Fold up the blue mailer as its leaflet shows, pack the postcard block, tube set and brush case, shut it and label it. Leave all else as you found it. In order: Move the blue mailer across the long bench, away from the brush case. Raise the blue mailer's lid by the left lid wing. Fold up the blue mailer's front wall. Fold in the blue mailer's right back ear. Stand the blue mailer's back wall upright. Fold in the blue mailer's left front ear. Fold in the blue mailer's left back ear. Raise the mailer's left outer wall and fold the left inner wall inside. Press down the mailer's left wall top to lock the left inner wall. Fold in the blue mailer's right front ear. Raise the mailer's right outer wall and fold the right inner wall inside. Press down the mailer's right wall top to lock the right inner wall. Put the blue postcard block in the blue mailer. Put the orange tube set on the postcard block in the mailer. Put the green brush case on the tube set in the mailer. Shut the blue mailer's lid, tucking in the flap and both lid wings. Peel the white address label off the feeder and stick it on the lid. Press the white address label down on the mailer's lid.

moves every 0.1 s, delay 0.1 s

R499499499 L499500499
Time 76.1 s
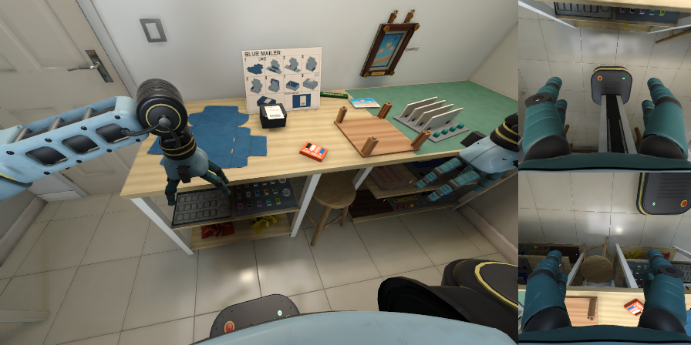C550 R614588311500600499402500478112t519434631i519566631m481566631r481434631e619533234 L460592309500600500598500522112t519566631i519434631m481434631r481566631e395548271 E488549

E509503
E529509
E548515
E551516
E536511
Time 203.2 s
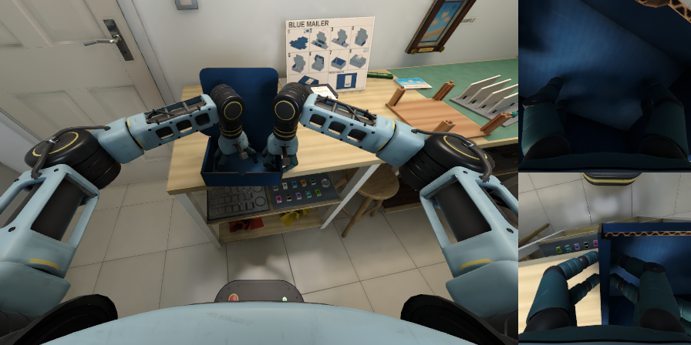C553 R513610335499600500400499499011t519486627i519513628m481514627r481487627e580563297 L478614341500600500411500455112t518564631i519436631m481436631r481564631e416562297 E500553

R499486500501500492500 Lt500497501
R500480500500500498500e497487502
R500477500500500501500
R500474500500500504500t500497504i500501503m500503504r500492504
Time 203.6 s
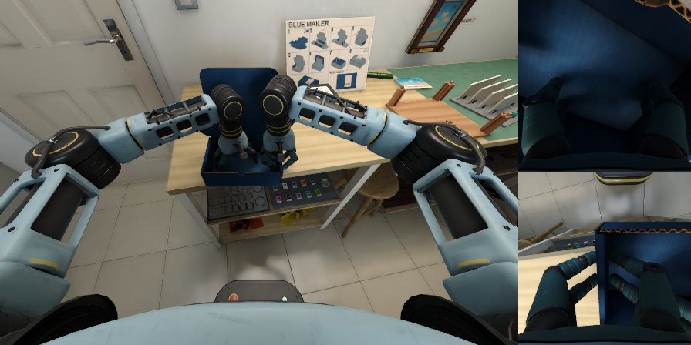C553 R513606335508600500400508498011t519486627i519513628m481514627r481487627e575559299 L478614341500600500411500455112t518564631i519436631m481436631r481564631e416562297 E500553

R500470500500500507500
R500471501500500511500t500499503i500500502m500501503 Li500505502
R499477501499500516500t500504501i500497501m500497501
R498485501499500519500t500505500i500496500m500496500
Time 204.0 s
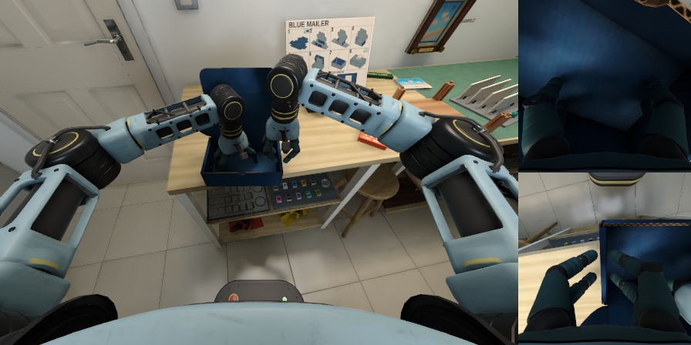C553 R512596335500600500400500499014t519483631i519514631m481516631r481480631e577556299 L478615341500600500411500455112t518564631i519436631m481436631r481564631e416562297 E500553

R497492501499500522500t500506500i500495500m500495500
R497495501500500523500t500506500i500495500m500495500
R498497501500500524500t500506500i500495500m500495500
R498499501500499524500t500506500i500495500m500495500
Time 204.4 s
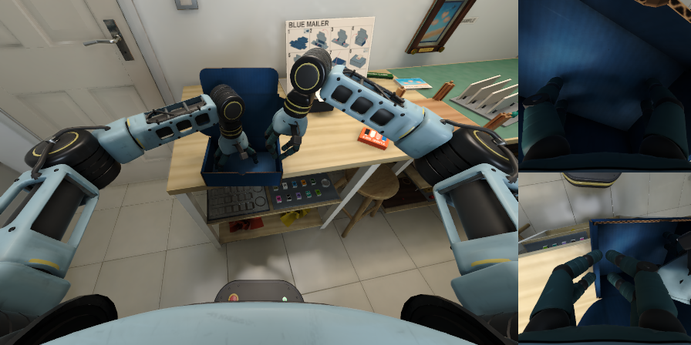C553 R511593336476597500403476499001t519491631i519508631m481511631r481479631e584559296 L478614341500600500411500455112t518564631i519436631m481436631r481564631e416562297 E500553

R499501501499499524500m500495500
R500503501499500524500t500502500i500499500m500497500r500501500 Lt501498501
R501504500499500524500t500505498i500493497m500495498r500507499
R501504500500500525500e522520479
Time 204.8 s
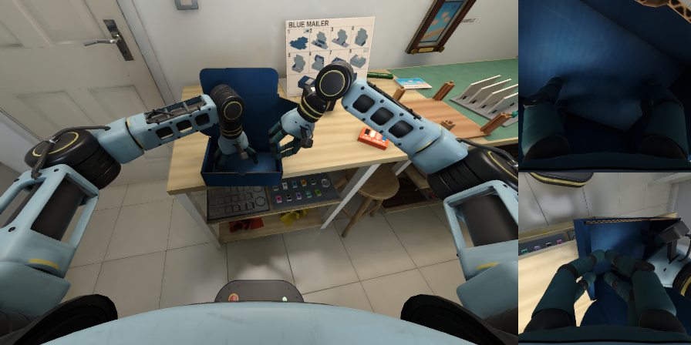C553 R510593336451587499413451498000t519494632i519507632m481506631r481479631e592566291 L478614341500600500411500455112t519564631i519436631m481436631r481564631e416562297 E500553

R500504500500500525500t500505498 Lt500498501
R500506500500500520500t500505498i500493497m500498499r500503499
R500509500500500513500 Lr500497500
R500510500
